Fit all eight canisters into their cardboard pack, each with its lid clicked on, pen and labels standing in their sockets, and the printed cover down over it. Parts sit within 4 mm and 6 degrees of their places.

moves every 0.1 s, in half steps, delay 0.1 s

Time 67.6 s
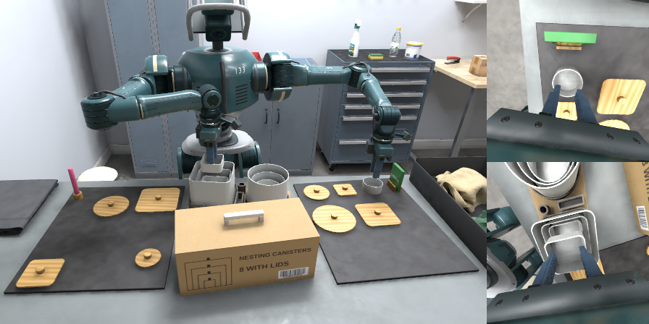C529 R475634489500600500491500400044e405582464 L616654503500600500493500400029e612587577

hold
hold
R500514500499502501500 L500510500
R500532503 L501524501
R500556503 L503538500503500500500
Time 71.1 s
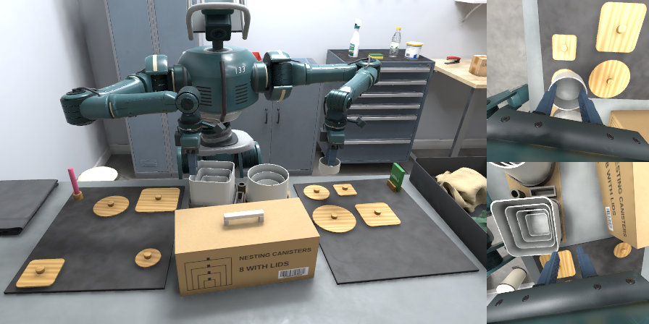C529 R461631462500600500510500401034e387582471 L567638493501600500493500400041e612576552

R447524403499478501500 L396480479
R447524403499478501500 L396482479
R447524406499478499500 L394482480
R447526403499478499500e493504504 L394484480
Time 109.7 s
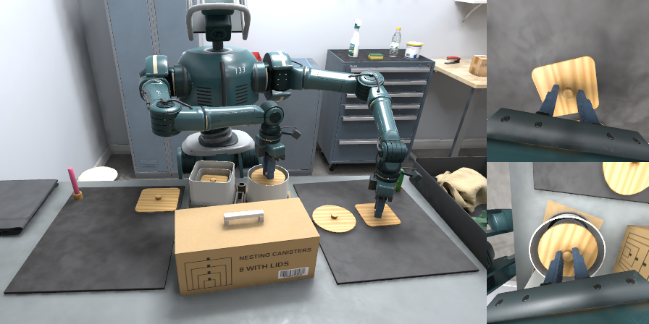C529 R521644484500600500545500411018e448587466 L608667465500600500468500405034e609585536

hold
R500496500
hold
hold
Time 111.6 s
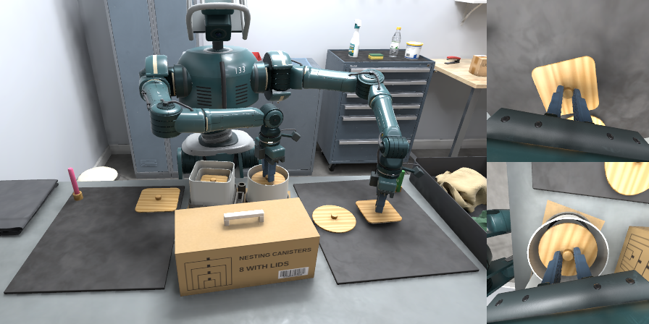C529 R521647485501600499545499411023e448589467 L608661465500600500468500405018e609583537

R500494500
R500480500
R500468500
R500464500
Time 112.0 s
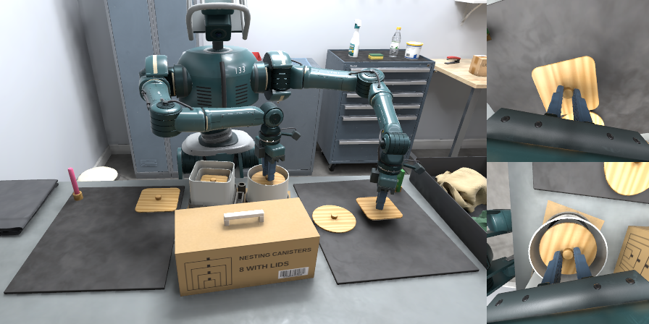C529 R521644485501600500545499411023e448587466 L608660465500600500468500405018e609583537

R500466500
R500478500
hold
hold
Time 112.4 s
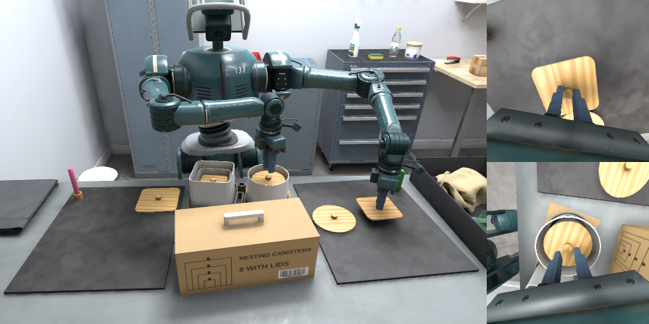C529 R521639485501600499545499411023e448584466 L608660465500600500468500405018e609583537

hold
R500500500 B500502497
B501508490
R500500500 B502517481
L503500500 B503524472
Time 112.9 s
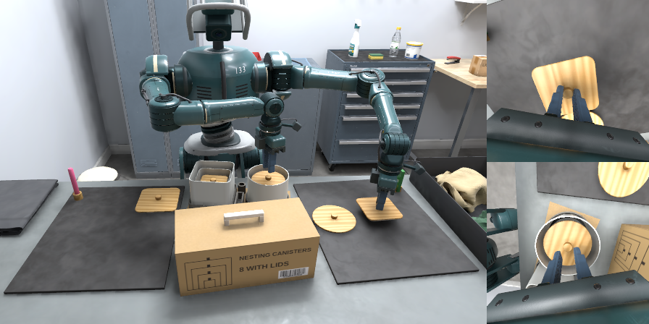C529 R521638484501600499543499410023e448584467 L608660463500600500466500406018e612583534

B504528467
B504529466
B503526469
B502521475
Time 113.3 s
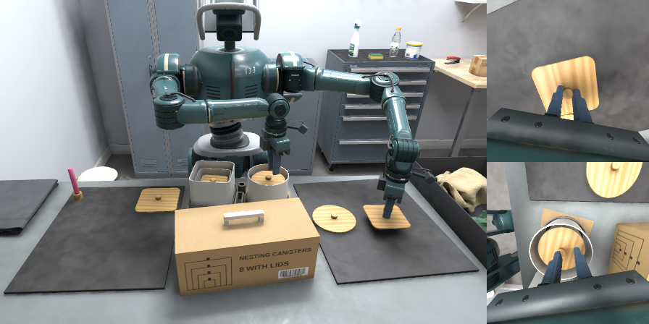C529 R526639481501600499534499406023e451584471 L610660451500600500457500410018e620583521

B501513485
hold
hold
hold
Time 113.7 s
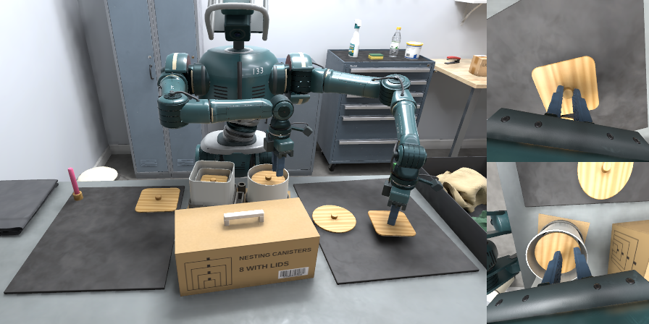C529 R527639479500600499531499405023e452584472 L611660447499600500454500411018e622583518

hold
hold
hold
hold
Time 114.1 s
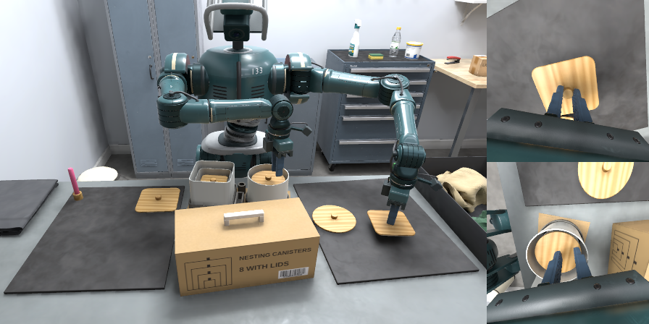C529 R527639479501600499531499405023e452584472 L611660447500600500454500411018e622583518

R487496501500502500511 L499486501
R470492501500506500500 L494470503
R442490504500514500500 L477446505
R418492505500520500500 L459430512
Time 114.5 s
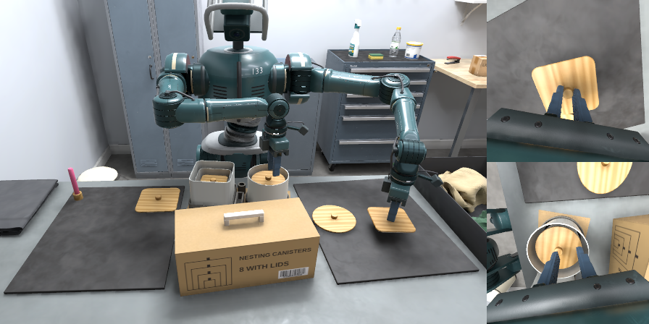C529 R521637480501600499526499403034e446583471 L609654448499600500454500411018e623581519

R401496504500522500500 L435430519500502500500
R394500506500524500500 L419444526
R392502504501526501500 L409460530
R392504504501524501500 L402472531
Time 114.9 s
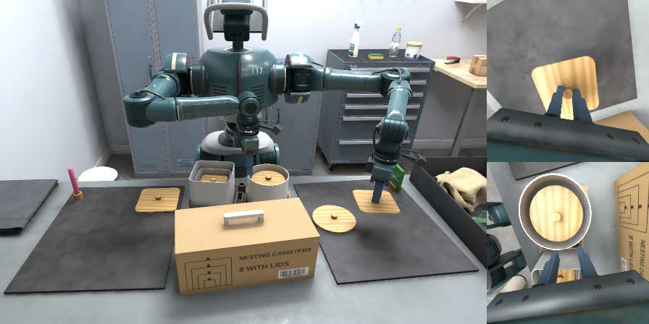C529 R499637481501600499508499400034e424583473 L593642453500600500453500412018e623578521

R391504506501524501500 L398480533501502501500e488484479
R392504507501524501500 L398484533e483484472
R394504506501526501500 L398488533500502500500e481482469
R394504506499526501500 L398490533
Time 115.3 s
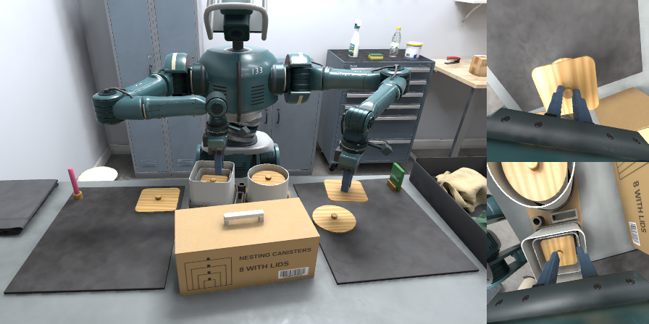C529 R476638482501600499490499400034e401584481 L571638459500600500452500412018e620575515

R392504504499524501500 L398490533
R392504504501524501500 L398488533501502501500
R394510506501524501500 L401488533
R394516506501524501500e417502601 L399488531
